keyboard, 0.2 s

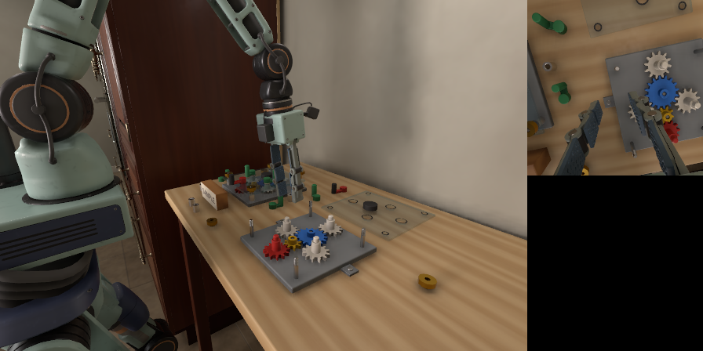R 50 240 594, 11 99 1, 56 -6 -83, 46. Base. Camera 332, -1 32 95, 100 4 0

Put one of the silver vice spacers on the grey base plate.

> d5 r1 w38 k2 q19 j2
